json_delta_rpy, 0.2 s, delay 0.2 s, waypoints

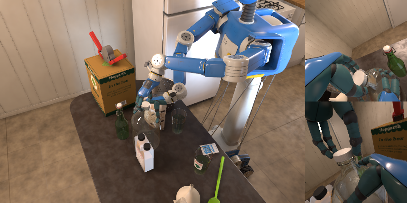R 688 255 1109, 61 60 -52, 71 -71 1, 96, tips 17 -22 117, 23 107 123, 6 116 119. L 687 255 1200, 0 1 -100, -79 -62 -1, 55, tips 15 -12 125, 24 -82 125, 6 -82 125. Base. Camera 868 1067 2017, -19 -70 -69, -97 26 0

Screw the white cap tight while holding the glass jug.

{"right": {"position": {"x": -1.5, "y": 2.5, "z": -3.0}, "rotation": {"roll": -0.6, "pitch": 0.6, "yaw": 1.0}, "thumb": {"thumb_x": -5.0, "thumb_y": 9.0, "thumb_z": 2.8}, "index": {"index_x": -2.0, "index_y": -16.6, "index_z": 3.8}, "middle": {"middle_x": -0.4, "middle_y": -10.5, "middle_z": 2.7}}, "left": {"position": {"x": 1.0, "y": 2.3, "z": -0.6}, "rotation": {"roll": 0.0, "pitch": 0.2, "yaw": -0.2}, "grip": 0.45, "thumb": {"thumb_x": 0.1, "thumb_y": -5.8, "thumb_z": 0.0}, "index": {"index_x": 0.0, "index_y": 7.8, "index_z": 0.0}, "middle": {"middle_x": 0.0, "middle_y": 7.9, "middle_z": 0.0}}, "base": {"forward": 0.2, "left": -0.2, "turn_left": 0.0}}
